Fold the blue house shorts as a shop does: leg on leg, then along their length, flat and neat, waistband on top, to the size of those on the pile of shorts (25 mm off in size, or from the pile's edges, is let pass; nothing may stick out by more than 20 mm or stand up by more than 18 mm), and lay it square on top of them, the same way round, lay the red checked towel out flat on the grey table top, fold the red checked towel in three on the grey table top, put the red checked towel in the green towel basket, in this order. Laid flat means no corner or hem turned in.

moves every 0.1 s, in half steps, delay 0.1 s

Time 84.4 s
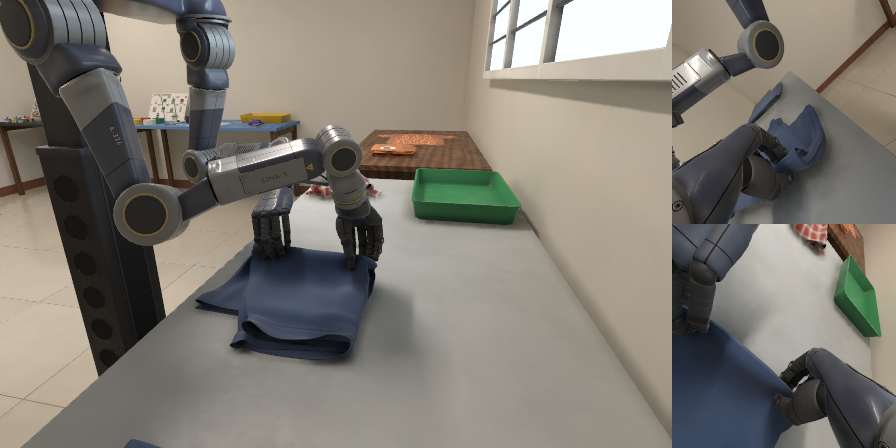C520 R507582422505596474530524592005t516538624i521558626m504558625r487554622l473556610e429548392 L464582436510596473522525594005t515461623i520441625m504441625r487445622l473444609e408555519

R497460482506500498500t500510497i499493498m500497499 L497460482506500500500
R497460480506500500500t500511496i499492497m500496499l500499500 L497460480506500498500
R499462478506500500500t500508497i499494498m500497499r500498500 L497460478506500498500t502481492
R497466478504500498500t500510497i500493498m500496499 L495462476506500498500l500501500
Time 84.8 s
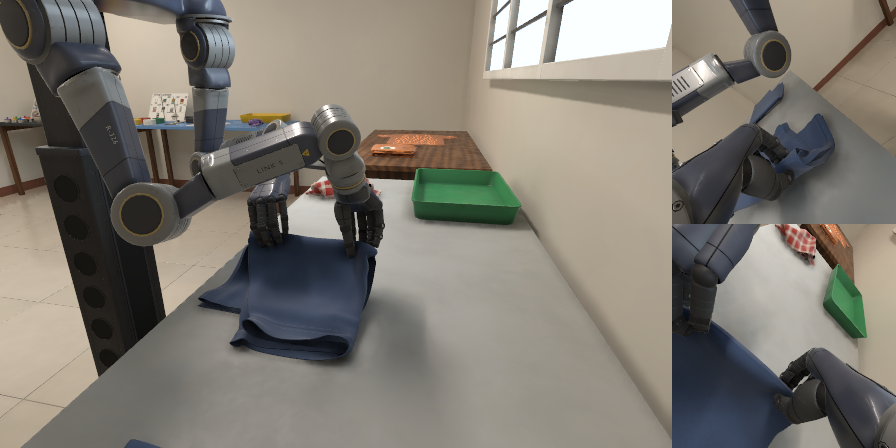C520 R506573417506598479531519593005t516538624i521558626m504558625r487553622l473554610e430547390 L464574431511597477522520596005t515462623i521441625m504441625r487445622l473445609e414556515

R497466478504500498500t500512496i500492497 L495466476506500500500
R497468476504500500500t501515495i500490497m500495499 L495470476506500500500
R497472478504500500500t501517494i499489496m500494498l500499500 L497472478504500498500
R497478480504500498500t501519492i499488495m501493497 L495476480504500498500
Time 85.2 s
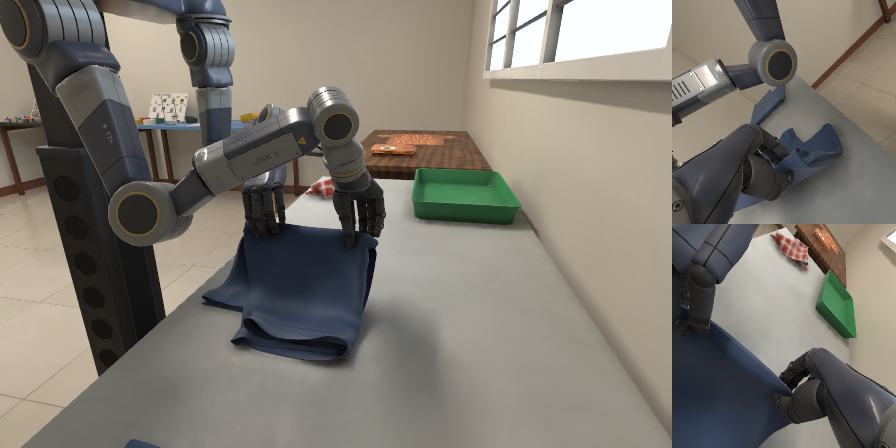C520 R506567412507598482531515594004t516538624i521558626m504557626r487553622l473554610e430546388 L463567426512598481522516596005t515462623i521442625m504441625r487445622l472446609e421557511

R497484484t501521492i499486495r500498499 L495482486504500500500
L498490492
R498496500m500493497
Rt501521491l500499500
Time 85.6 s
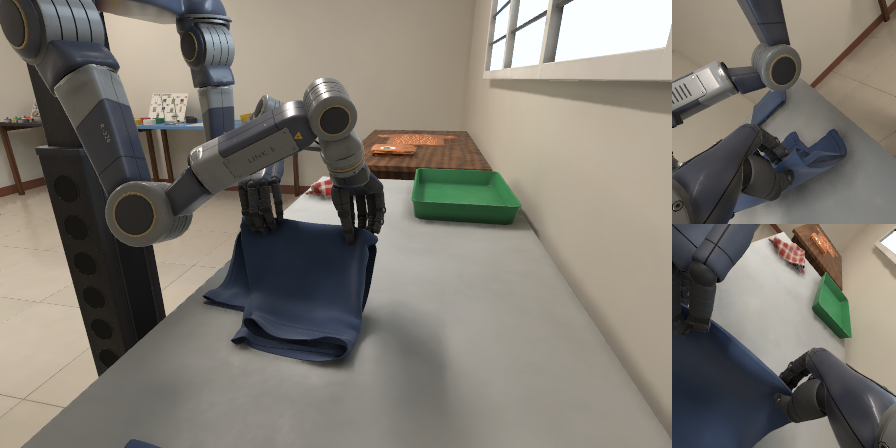C520 R506565410507598483531514594003t517539624i522558626m504557626r487553622l473553610e430545387 L463565424512598483522514597005t515462623i521442625m504441625r487445622l472446609e425556509

R498498502500500500500r501498500
Rm500492496
R498496498 L498496500
R497488490502500500500r500498499 L496488492
R497478480 L495480482502500498500
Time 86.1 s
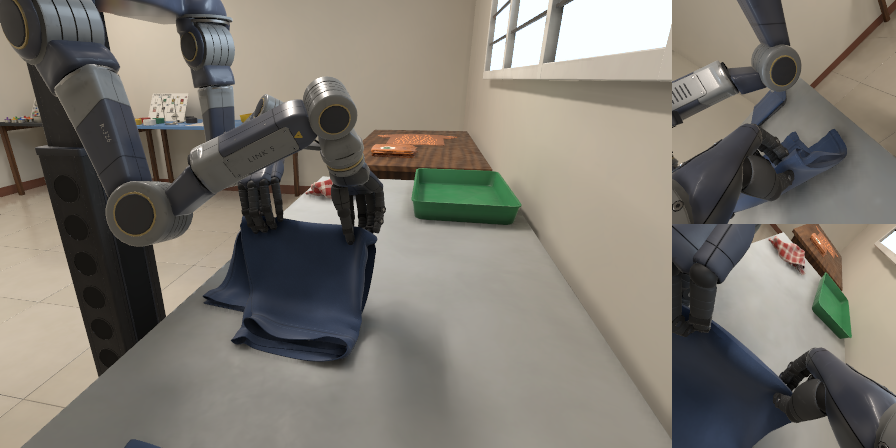C520 R506564409507598484531513594003t517539624i522558626m504557626r487552623l473552610e430545387 L463564423512598483522514597005t515462623i521442625m504441625r487445622l472446609e425556508

R497472474504500498500i498485494m501492497 L497476476504500498500
R496468472 L496472472504500500500
R496466468504500500500 L494466470
R496462466504500500500 L494462468502500500500
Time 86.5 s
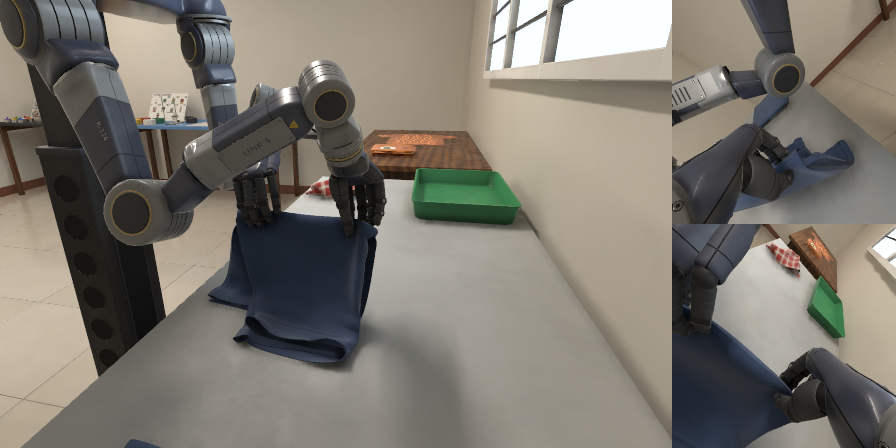C520 R505557403508599486531510595003t516539624i521558626m504557626r487552622l473552610e432543384 L462558417513598486522511597005t515462623i521442625m504441625r487445622l472446609e432555502

R496460464504500498500 L494462466504500500500
R496458462506500498500 L496460464504500498500
R496456460506500498500 L496458464504500498500
R496454460504500498500e512476467 L496456464504500500500
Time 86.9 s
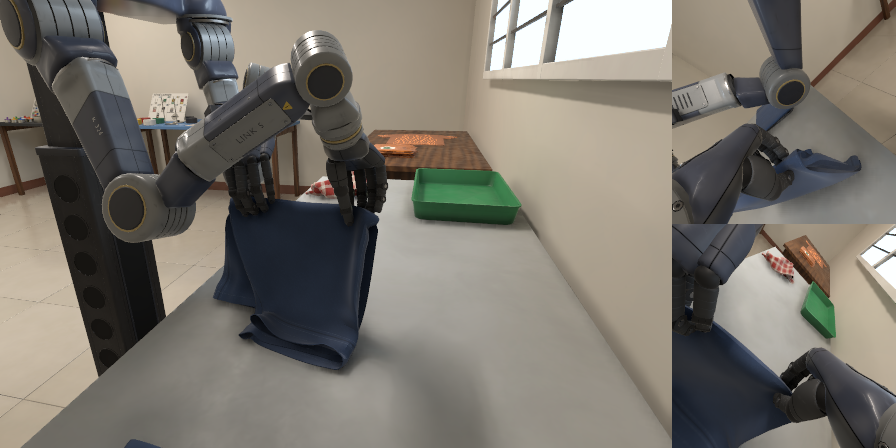C520 R504548394510599491531506595003t516539624i521558626m504557626r487552622l473552610e434540380 L462549409514598489522508597005t515462623i521442625m504441625r487445622l472446609e441551492

R496454462504500500500e508470456 L496454462
R498456462506500500500e503466448 L496454462502500500500
R498456462506500498500e499464446 L496454464
R496456464504502498500e497462448 L496456464502500498500
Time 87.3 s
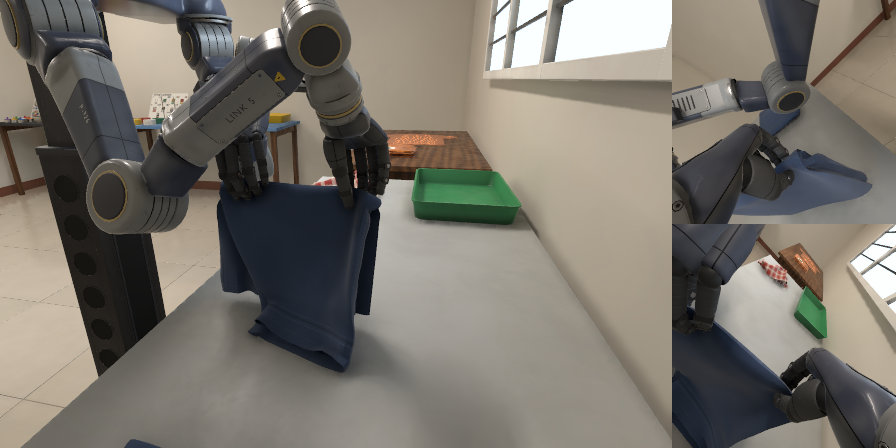C520 R504539385511599494531502595003t516539624i521558626m504557626r487552622l473552610e435533369 L462539400514599491522506597005t515462623i521442625m504441625r487445622l472446609e448545480

R496458466504502498500e497462452 L496456466
R498460468504500498500e498464458 L498458470
R498462472504500500500e498464462 L498462472500500500500i499512496m500507498
R499466476504500500500e496464466 L499466476502500500500
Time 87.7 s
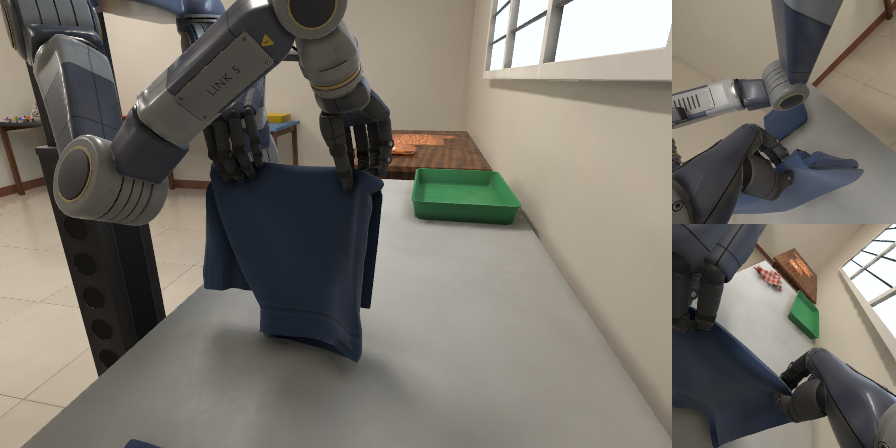C520 R504530378512599497531499595003t516539624i521558626m504557626r487552622l473552610e433525359 L461530392514599492522504597005t515462623i521442625m504442625r487445622l472446609e453537471

R499470478504500498500e492468468 L497468478r500503499
R499476484e493472474 L497474484t502480492m500507497
R498486494 L498486494i499512495l500501500
hold
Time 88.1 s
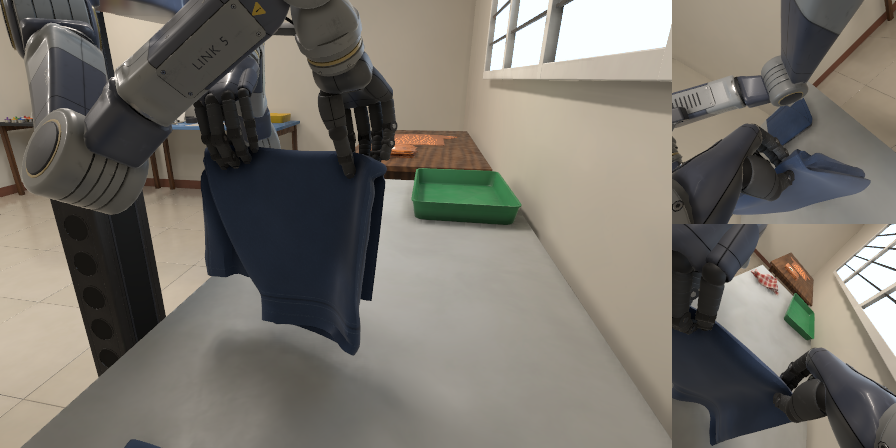C520 R504526374513599499531497595003t516539624i521558626m504557626r487552622l473552610e432520354 L461526388514599493522503597005t515462623i521442625m504442625r487446622l472446609e454532467

hold
Lt503479492i500512496
R498498502
hold
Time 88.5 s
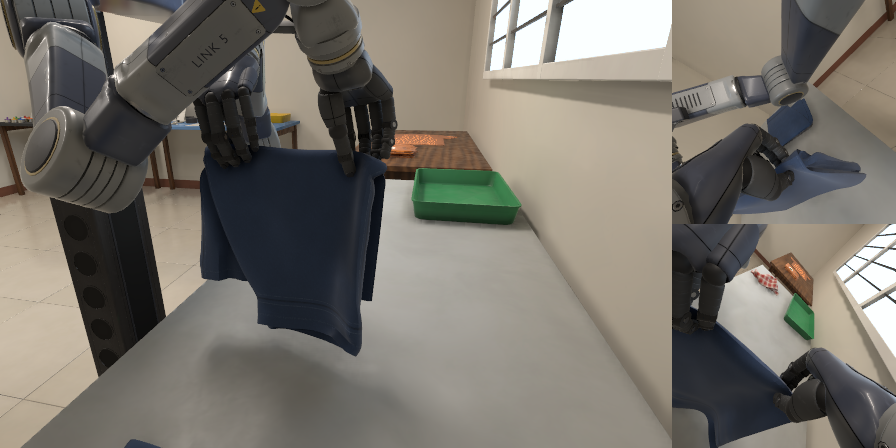C520 R504526374513599499531497595003t516539624i521558626m504557626r487552622l473552610e432520354 L461526388514599493522504597005t515462624i521442625m503442625r487446622l472446609e454533467

Li499513495m501507497r501503500
L496498504
hold
hold
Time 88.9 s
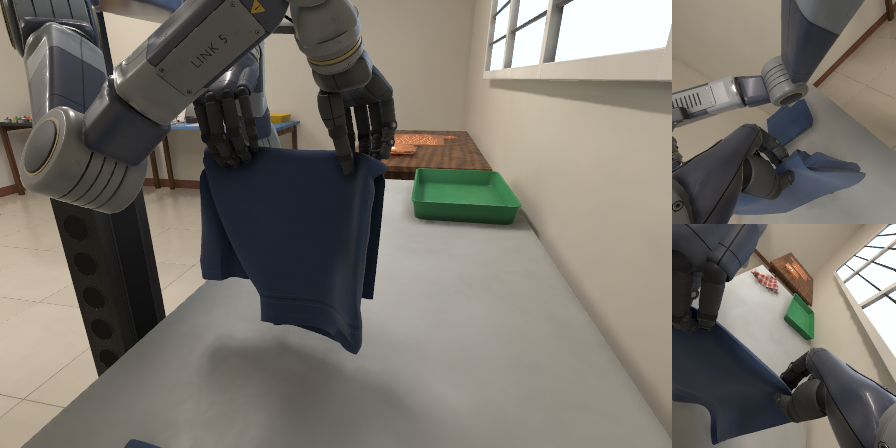C520 R504526374513599499531497595003t516539624i521558626m504557626r487552622l473552610e432520354 L461526388514599493522504597005t515462624i520442625m504442625r487447623l472446609e454533467

hold
hold
hold
hold
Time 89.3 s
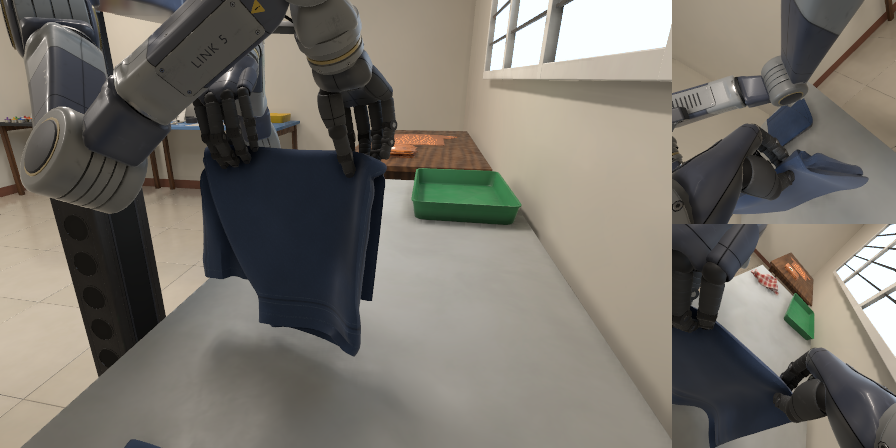C520 R504526374513599499531497595003t516539624i521558626m504557626r487552622l473552610e432520354 L461526388514599493522504597005t515462624i520442625m504442625r487447623l472446609e454533467

hold
hold
hold
hold
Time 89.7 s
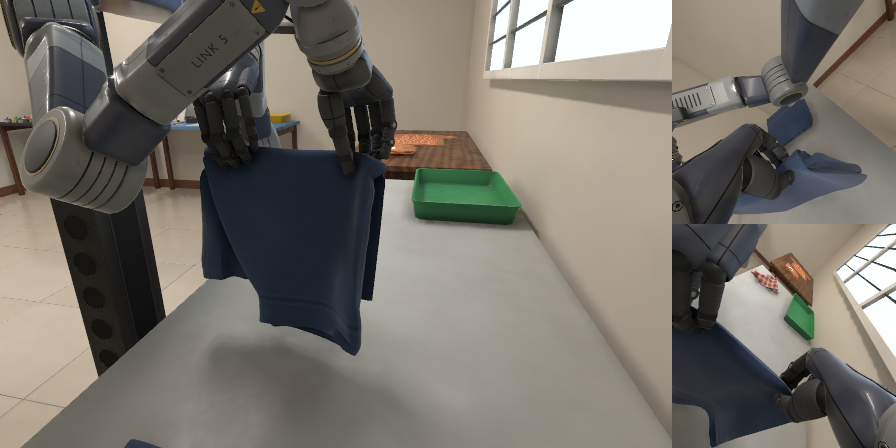C520 R504526374513599499531497595003t516539624i521558626m504557626r487552622l473552610e432520354 L461526388514599493522504597005t515462624i520442625m504442625r487447623l472446609e454533467

hold
hold
hold
hold
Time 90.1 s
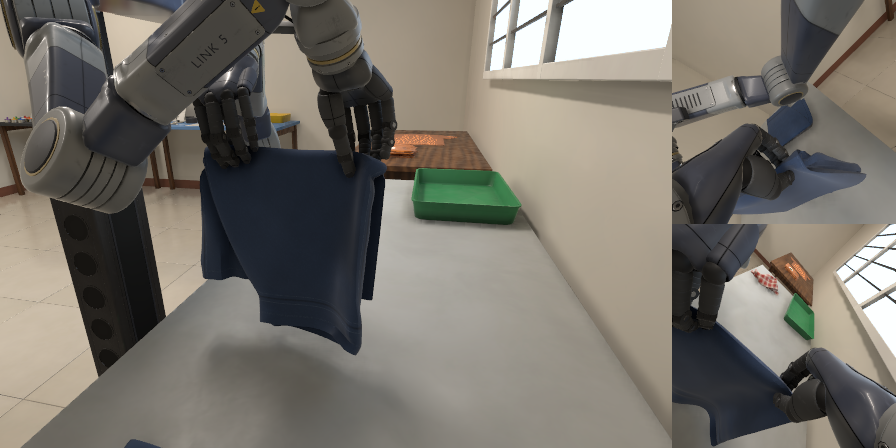C520 R504526374513599499531497595003t516539624i521558626m504557626r487552622l473552610e432520354 L461526388514599493522504597005t515462624i520442625m504442625r487447623l472446609e454533467

hold
hold
hold
hold
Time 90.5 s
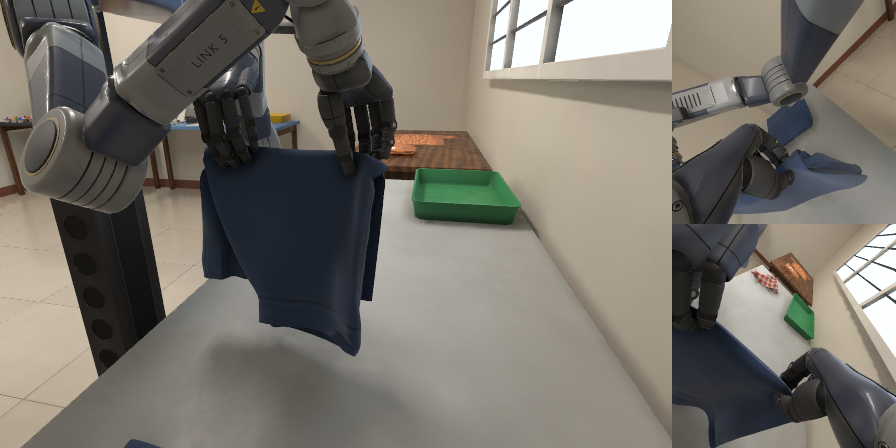C520 R504526374513599499531497595003t516539624i521558626m504557626r487552622l473552610e432520354 L461526388514599493522504597005t515462624i520442625m504442625r487447623l472446609e454533467

hold
hold
hold
hold
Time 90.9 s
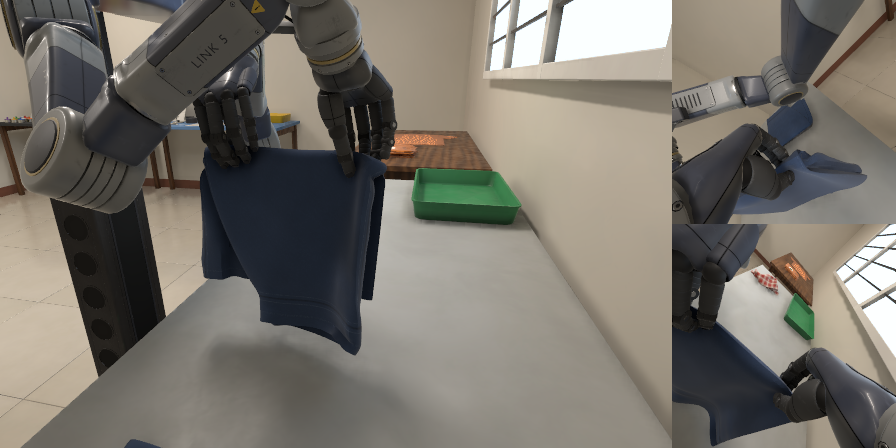C520 R504526374513599499531497595003t516539624i521558626m504557626r487552622l473552610e432520354 L461526388514599493522504597005t515462624i520442625m504442625r487447623l472446609e454533467

hold
hold
hold
hold
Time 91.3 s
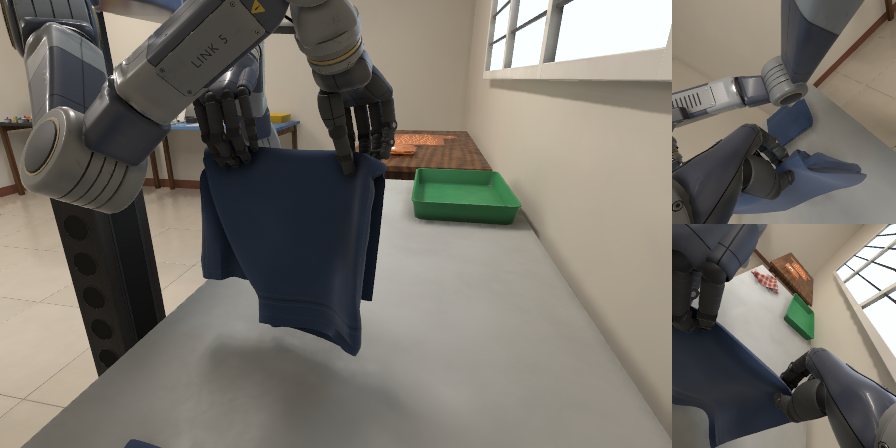C520 R504526374513599499531497595003t516539624i521558626m504557626r487552622l473552610e432520354 L461526388514599493522504597005t515462624i520442625m504442625r487447623l472446609e454533467

hold
hold
hold
hold
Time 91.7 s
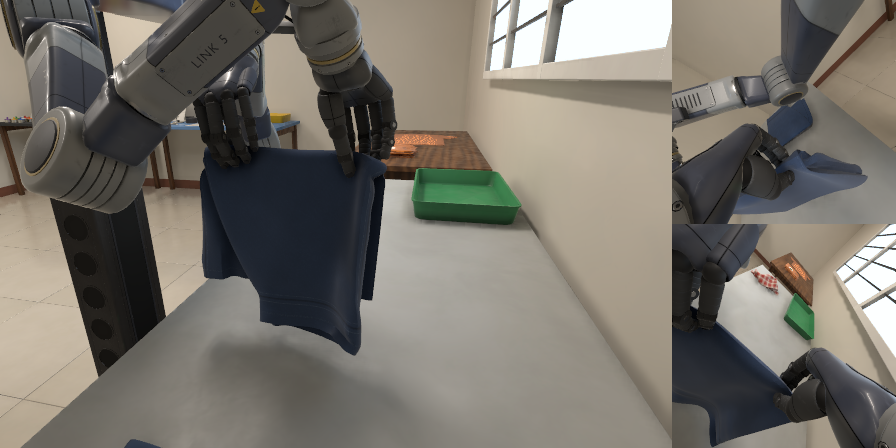C520 R504526374513599499531497595003t516539624i521558626m504557626r487552622l473552610e432520354 L461526388514599493522504597005t515462624i520442625m504442625r487447623l472446609e454533467

hold
hold
hold
hold
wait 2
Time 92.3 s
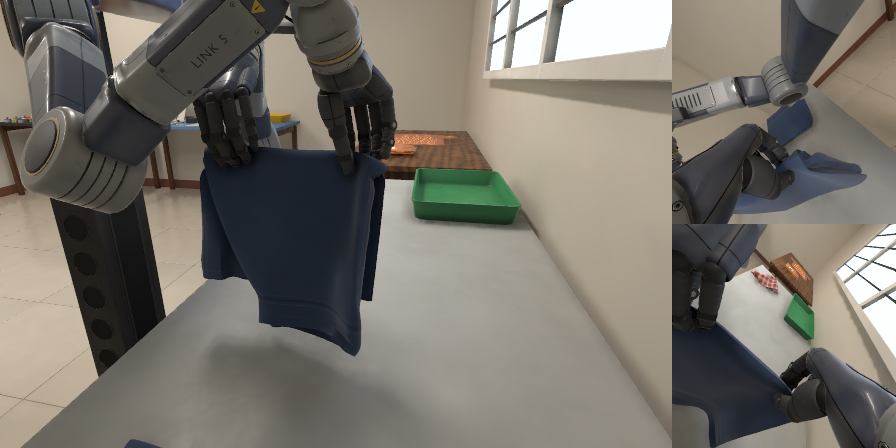C520 R504526374513599499531497595003t516539624i521558626m504557626r487552622l473552610e432520354 L461526388514599493522504597005t515462624i520442625m504442625r487447623l472446609e454533467

hold
R498496502 L498496502
R498486502e502486498 L498486502e500486496
R498470502e502470500 L496470502e498470496
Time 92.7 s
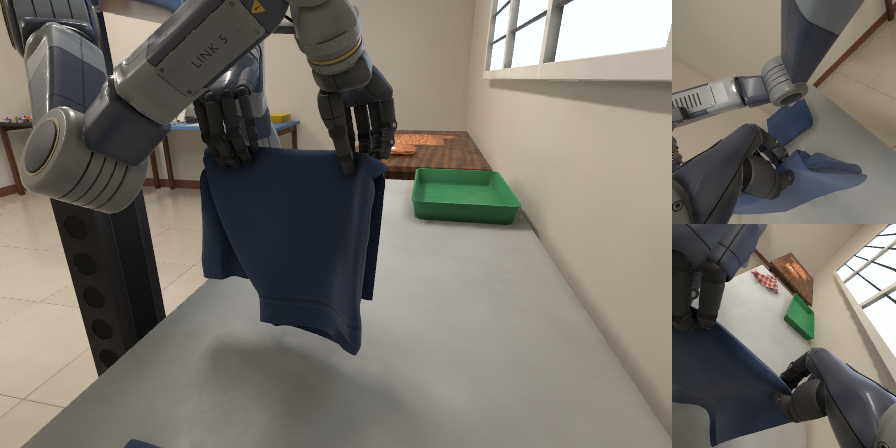C520 R504525374513599499531497595003t516539624i521558626m504557626r487552622l473552610e432519354 L461525388514599493522503597005t515462624i520442625m504442625r487447623l472446609e454532467

R498458502e502458500 L496458504e500458498
R498456504e502456500 L496456504e500458500
R498466504e502464500 L498466504e500466500
R500482504e502482500 L498482504e500482500
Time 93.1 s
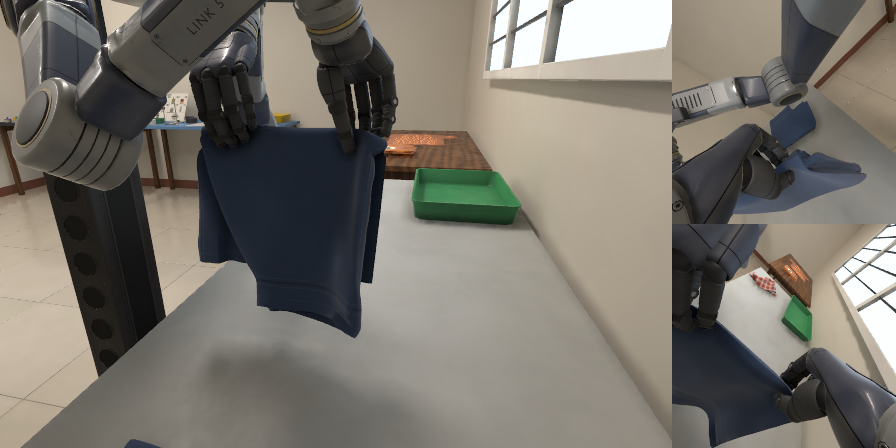C520 R504517374513599499531497595003t516539624i521558626m504557626r487552622l473552610e432510354 L461516388515599493522504597005t515462624i520442625m504442625r487447623l472446609e454523466

R500494502
L498498502
hold
hold
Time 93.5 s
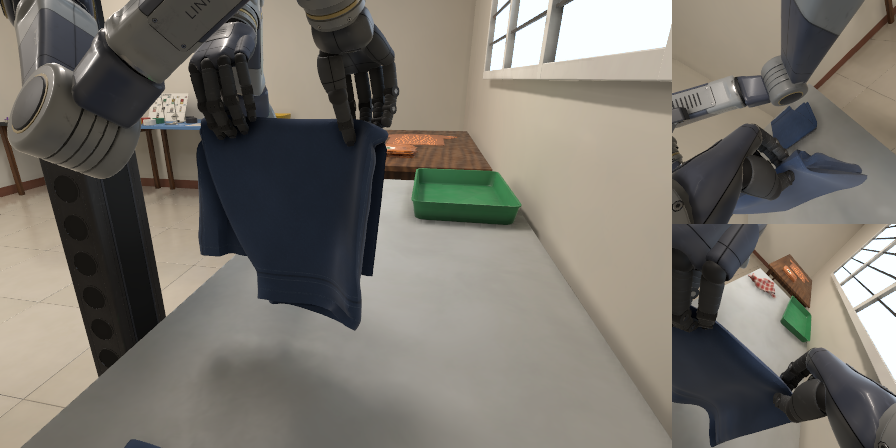C520 R504516374513599499531497595003t516539624i521558626m504557626r487552622l473552610e432510354 L461516388514599493522504597005t515462624i520442625m504442625r487447623l472446609e454523466

hold
hold
B500497500
B500491500
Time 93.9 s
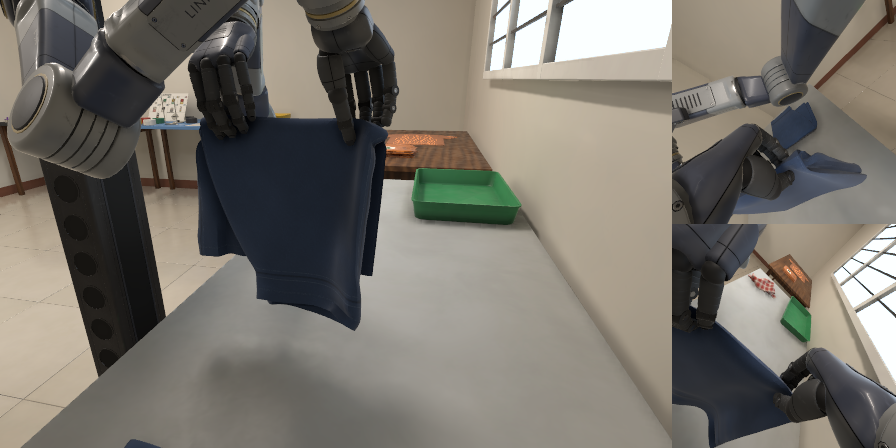C520 R504515374513599499531497595003t516539624i521558626m504557626r487552622l473552610e432510353 L461515388514599493522504597005t515462624i520442625m504442625r487447623l472446609e454523466

B501484500
B501477500
B501471500
B501465500
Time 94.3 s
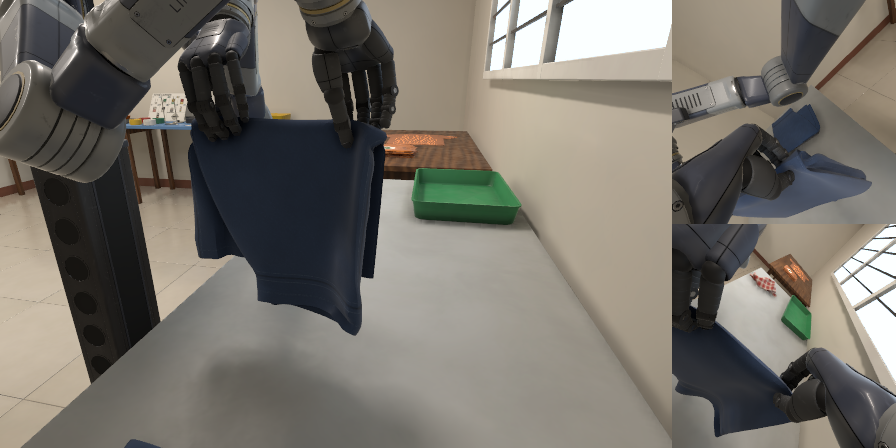C520 R502516364513599499531497595003t516539624i521558626m504557626r487552622l473552610e430510344 L459515379514599493522504597005t515462624i520442625m504442625r487447623l472446609e452523457

B502460500
B502455500
B502451500
B502447500
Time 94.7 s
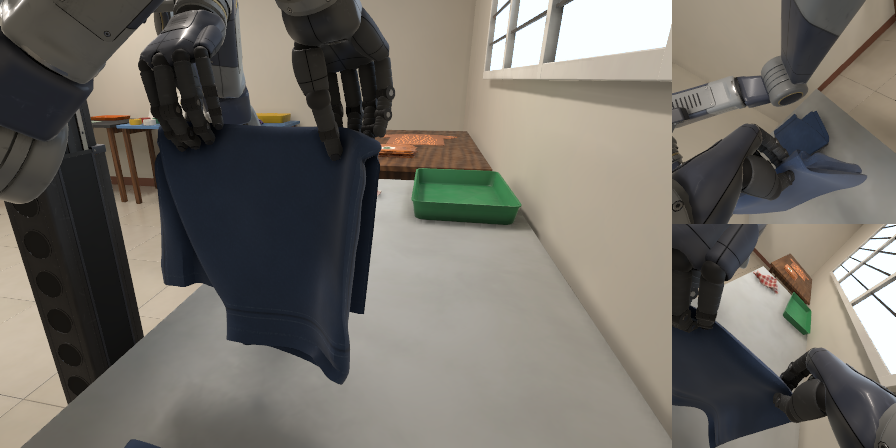C520 R498516345513599499531497595003t516539624i521558626m504557626r487552622l473552610e426510325 L456515359514599493522504597005t515462624i520442625m504442625r487447623l472446609e448523437

B503444500
B503441500
B502440500
B502440500
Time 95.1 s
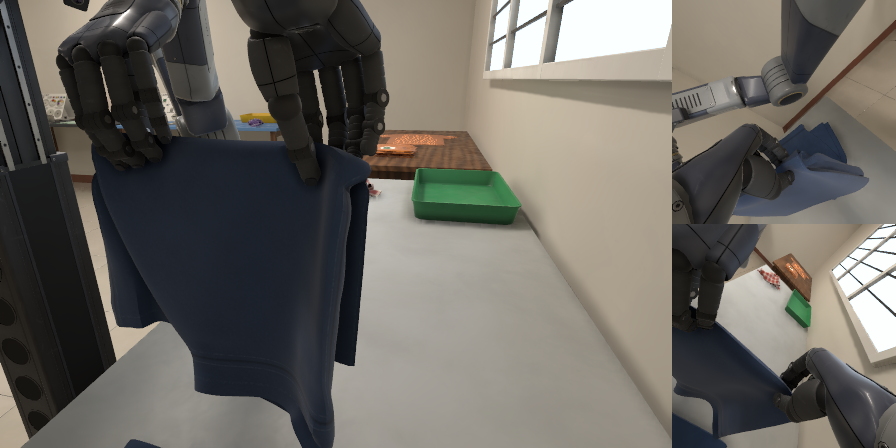C520 R494516319513599499531497595003t516539624i521558626m504557626r487552622l473552610e421510299 L451516333514599493522504597005t515462624i520442625m504442625r487447623l472446609e443523412

B503440500
R498496506500500500500 B503440500
R500498504 B502442501
B502444501
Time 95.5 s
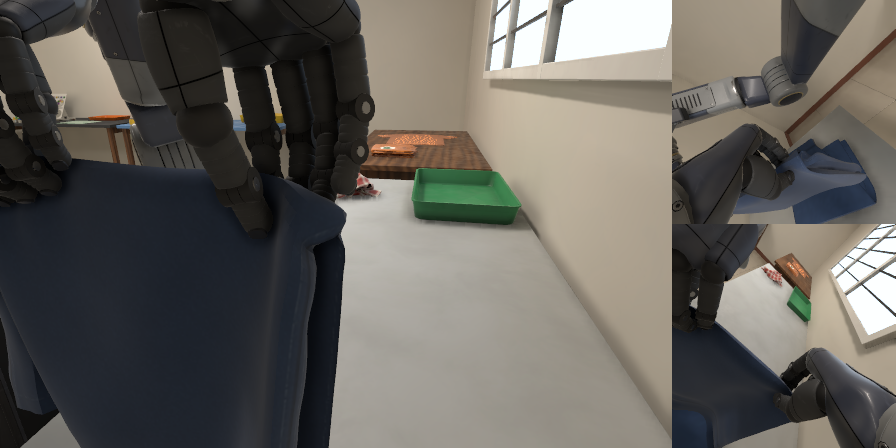C520 R489516293513599500531497595003t516539624i521558626m504557626r487552622l473552610e417510273 L446516307514599493522504597005t515462624i520442625m504442625r487447623l472446609e438523386

B503447500
B502452500
B502456500
B502461500
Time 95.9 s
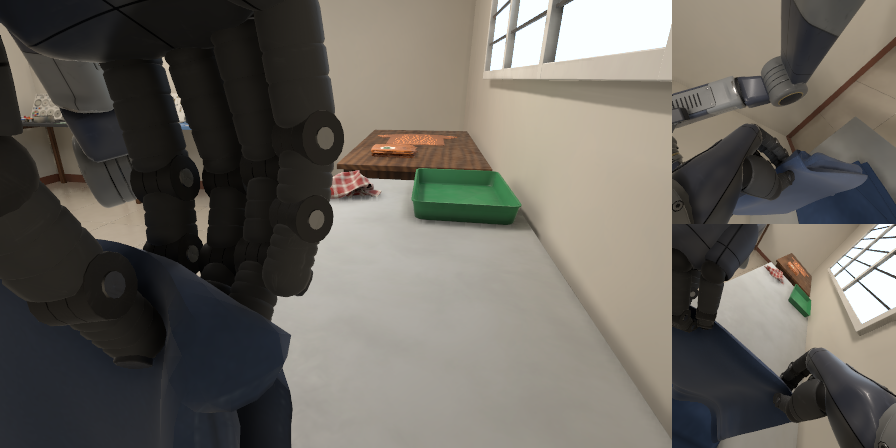C520 R485516271513599500531496595003t516539624i521558626m504557626r487552622l473552610e413510251 L442516285514599493522503598005t515462624i520442625m504442625r487447623l472446609e434523364

B501466500
B501472500
B501479500
B501485500
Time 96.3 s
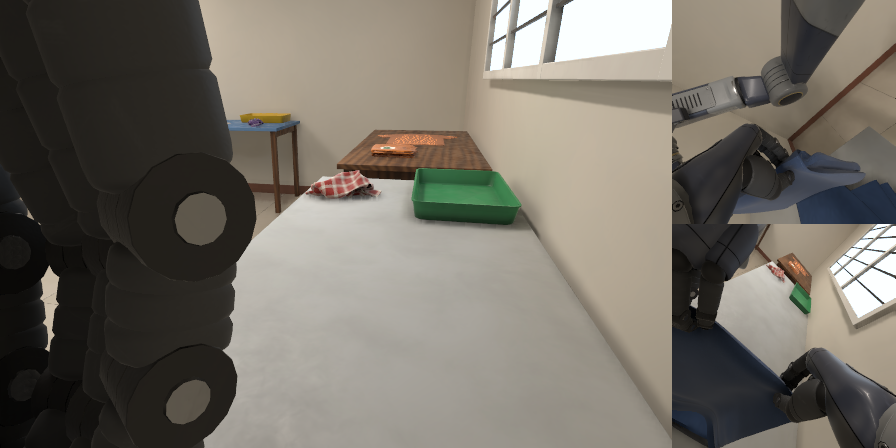C520 R482516258513599500531496595003t516539624i521558626m504557626r487552622l473552610e411510239 L439516273515599493522503598005t515462624i520442625m504442625r487447623l472446609e432523351

B500492500
hold
hold
hold
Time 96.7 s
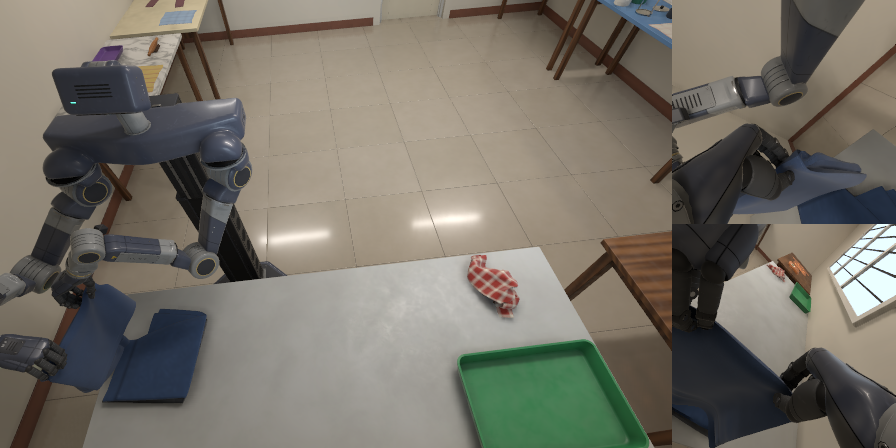C553 R311714306504599488600497502003t516539624i521558626m504557626r487552622l473552610e268708367 L310714351498599484599504511005t515462624i520442625m504442625r487447623l472446609e382721384

hold
hold
hold
hold
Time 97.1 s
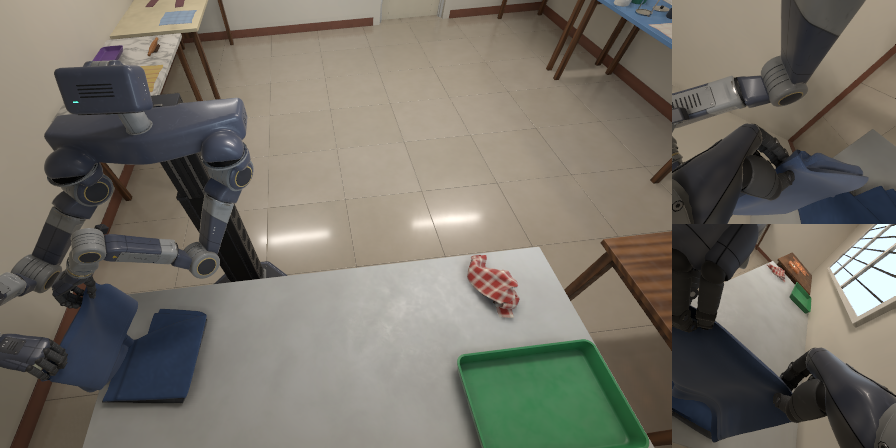C553 R311714306504599488600496502003t516539624i521558626m504557626r487552622l473552610e268708367 L310714351498599484599503511005t515462624i520442625m504442625r487447623l472446609e381721384

hold
R503498503 L503498503
hold
hold
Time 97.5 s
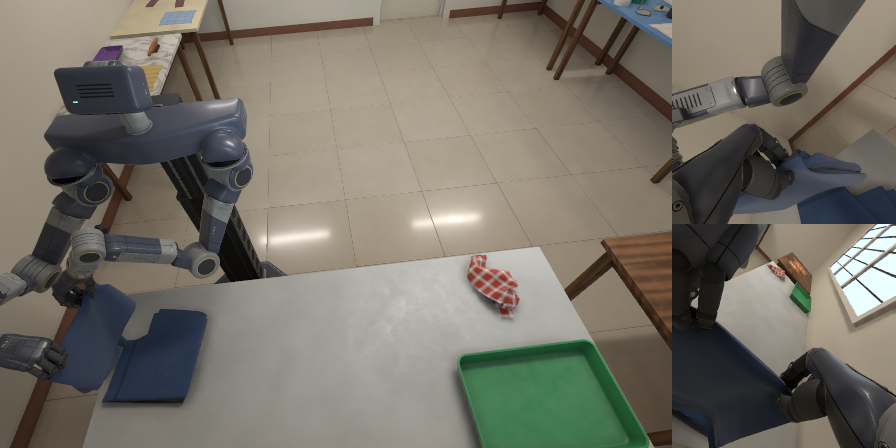C553 R311714306504599488600497502003t516539624i521558626m504557626r487552622l473552610e268709367 L310714351498599484599504511005t515462624i520442625m504442625r487447623l472446609e381721384

hold
hold
hold
hold
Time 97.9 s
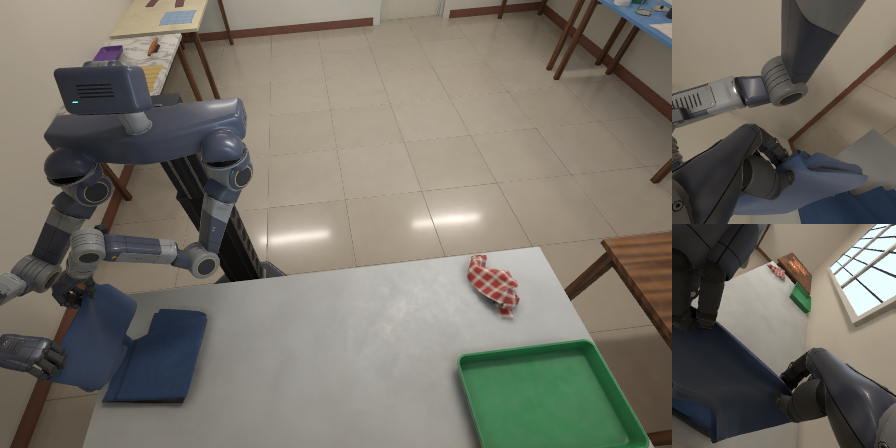C553 R311714306504599488600497502003t516539624i521558626m504557626r487552622l473552610e268709367 L310714351498599484599504511005t515462624i520442625m504442625r487447623l472446609e381721384

hold
hold
hold
hold
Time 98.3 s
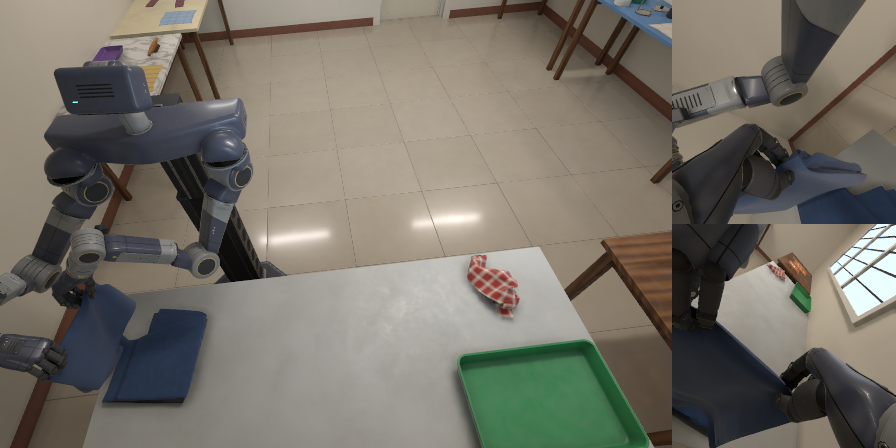C553 R311714306504599488600497502003t516539624i521558626m504557626r487552622l473552610e268709367 L310714351498599484599504511005t515462624i520442625m504442625r487447623l472446609e381721384

hold
hold
hold
hold
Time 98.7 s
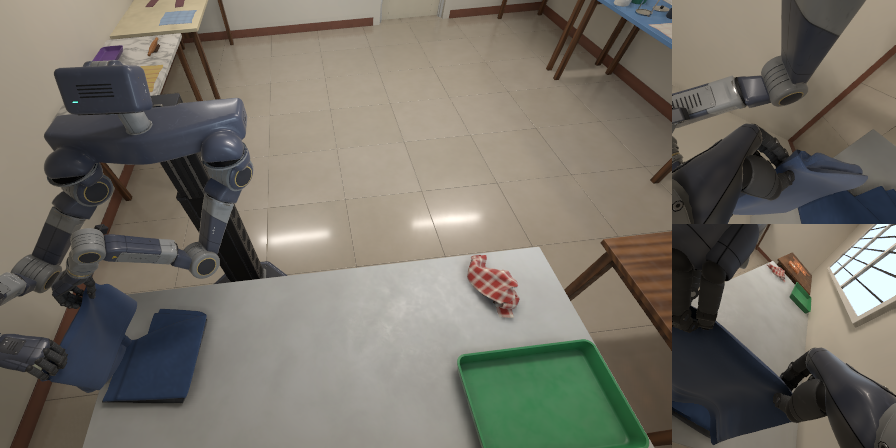C553 R311714306504599488600497502003t516539624i521558626m504557626r487552622l473552610e268708367 L310714351498599484599504511005t515462624i520442625m504442625r487447623l472446609e381721384

hold
hold
hold
hold
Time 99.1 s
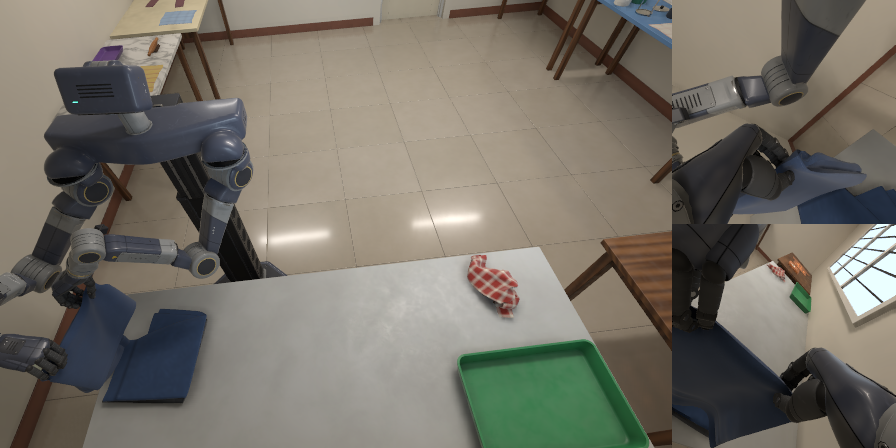C553 R311714306504599488600497502003t516539624i521558626m504557626r487552622l473552610e268708367 L310714351498599484599504511005t515462624i520442625m504442625r487447623l472446609e381721384

hold
hold
hold
hold
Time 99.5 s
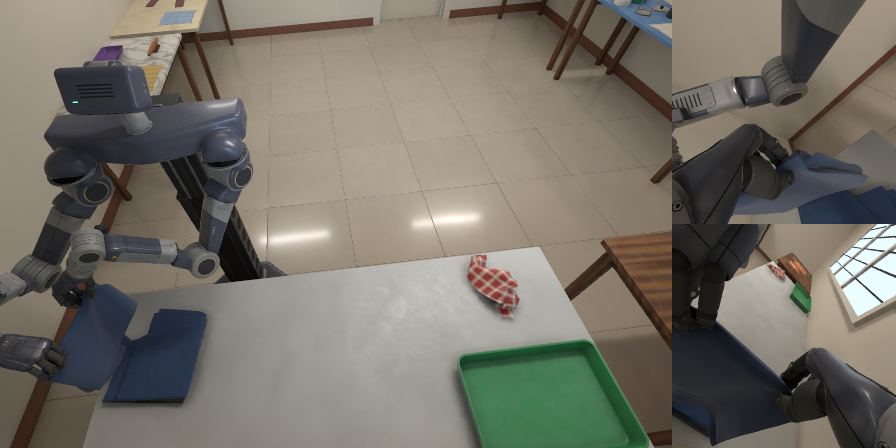C553 R311714306504599488600497502003t516539624i521558626m504557626r487552622l473552610e268708367 L310714351498599484599504511005t515462624i520442625m504442625r487447623l472446609e381721384

hold
hold
hold
hold
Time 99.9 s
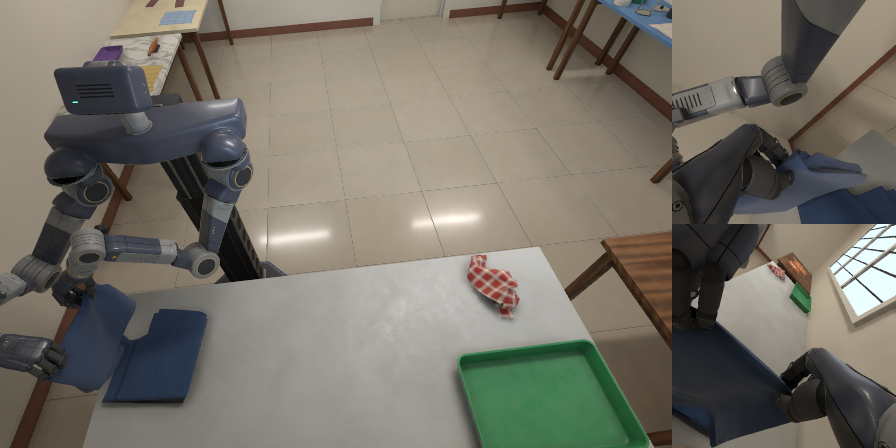C553 R311714306504599488600497502003t516539624i521558626m504557626r487552622l473552610e268708367 L310714351498599484599504511005t515462624i520442625m504442625r487447623l472446609e381721384

hold
hold
hold
hold
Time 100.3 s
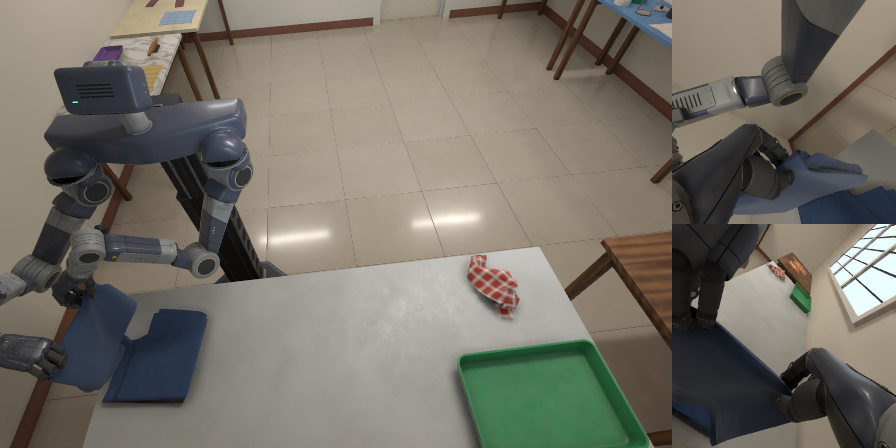C553 R311714306504599488600497502003t516539624i521558626m504557626r487552622l473552610e268708367 L310714351498599484599504511005t515462624i520442625m504442625r487447623l472446609e381721384

hold
hold
hold
hold
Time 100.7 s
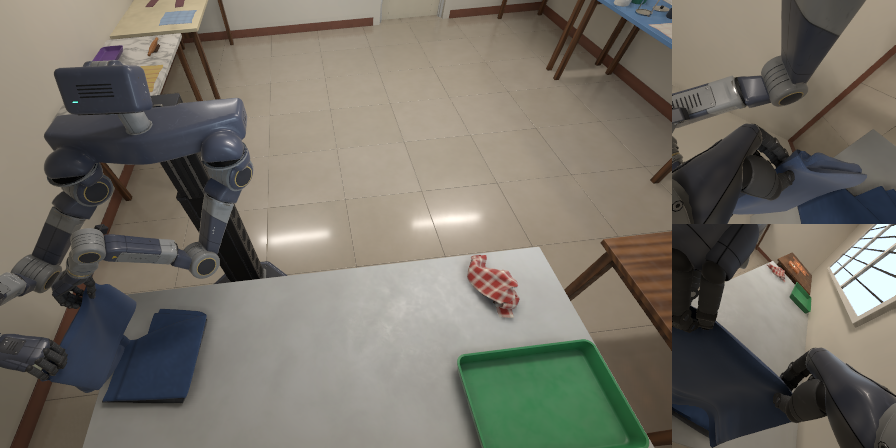C553 R311714306504599488600497502003t516539624i521558626m504557626r487552622l473552610e268708367 L310714351498599484599504511005t515462624i520442625m504442625r487447623l472446609e381721384

R492500506 L492502506
R481504509e482496512 L481504509
R474506511e472492517 L474506511
R472508511e470490518 L474510511499500502500
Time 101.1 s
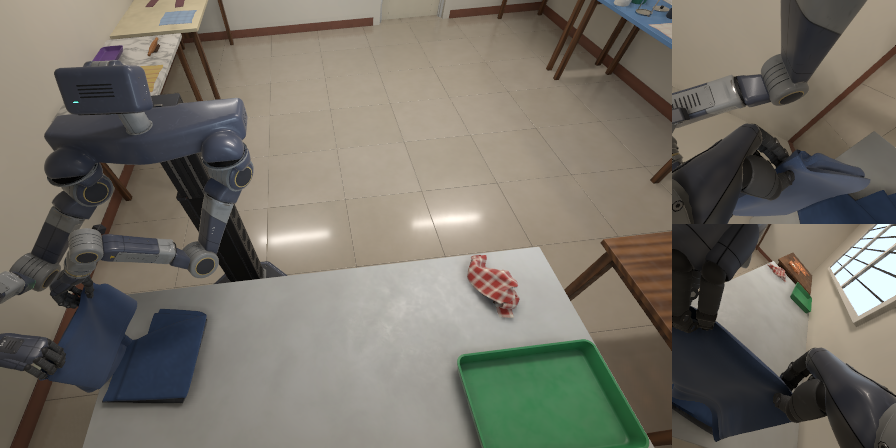C553 R307715307504599488600497502003t516539624i521558626m504557626r487552622l473552610e265708370 L306715352498599484599503511005t515462624i520442625m504442625r487447623l472446609e380721385

R476510510e474492518 L478512510
R483512508e484498514 L485512510499500502500
R490514507e493502510 L490514507
R496516507499498502500e498506508 L496518507499500502500
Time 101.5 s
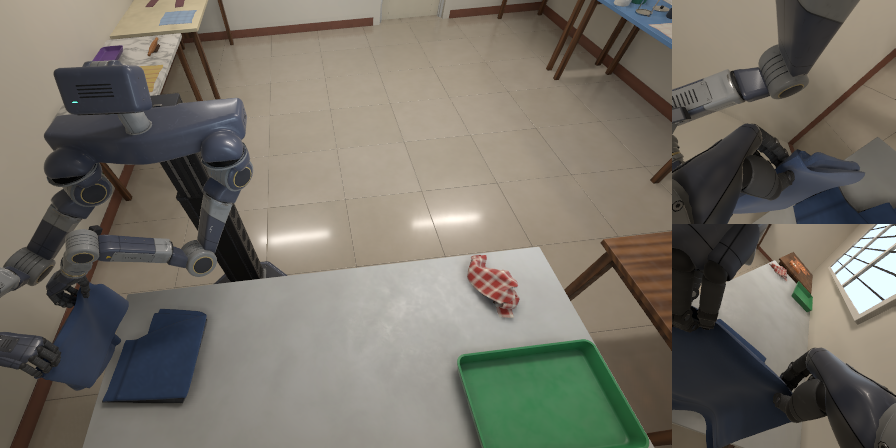C553 R302719309504599488600497502003t516539624i521558626m504557626r487552622l473552610e260708374 L302719353497599484599505511005t515462624i520442625m504442625r487447623l472446609e379722386

R503518505498498506500 L502520507499500504500
R507522504500500508500 L507522506499500504500
R511526505500500508500 L509524505499500504500
R513528504500500508500 L513528504500500506500
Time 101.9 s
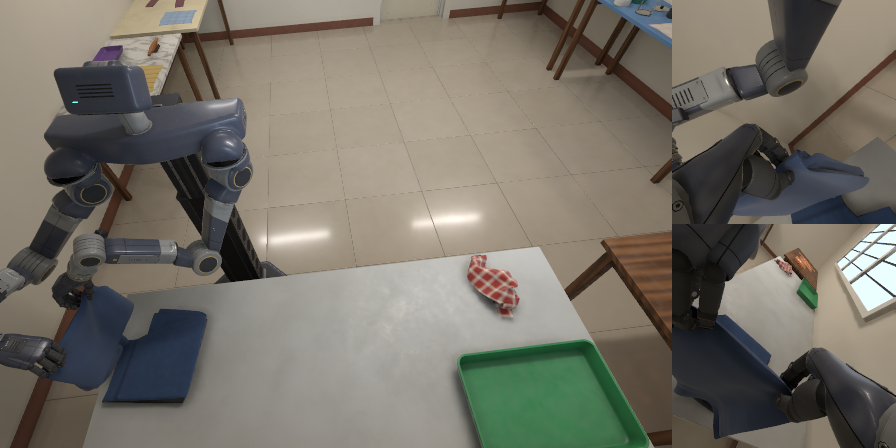C553 R303724309499599488600502503003t516539624i521558626m504557626r487552622l473552610e261710375 L302724354495598483599507511005t515462624i520442625m504442625r488447623l472446609e382726389

R516530502500500508500 L515530504500498506500
R518532503500500508500 L518532503498498506500
R524534505498500508500 L524536505498500508500
R528536504498500508500 L527538506500500508500
